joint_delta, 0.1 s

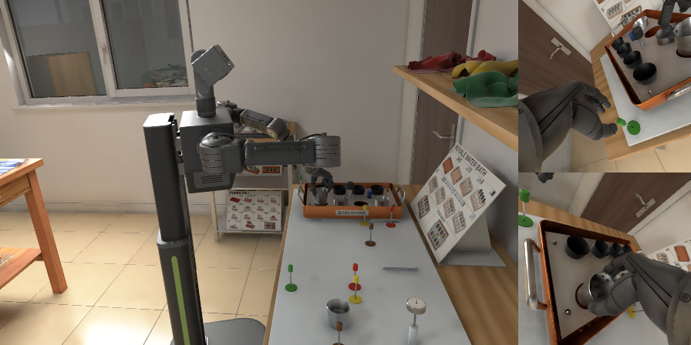R joints 92 17 -109 112 46 -66 86, 460 55 99, 0 -1 -100, 92 40 -1, 48, tips 14 9 105, 20 69 105, 5 69 105, -8 36 47, -18 35 42. L joints 75 82 -88 134 49 -59 57, 432 278 129, -1 0 -100, -99 11 1, 27, tips 13 -20 104, 20 -60 105, 5 -59 105, -8 -34 56, -18 -33 50. Torso joints 749. Base. Camera 61 -1298 709, 11 93 -35, 99 -14 -6

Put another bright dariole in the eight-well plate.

R468493484482462509509485t501512499i499495500m500493499r500499500l500500500 L500500500500500500500499t500501500i500500500m500500500r501500500l500500500 B500500500
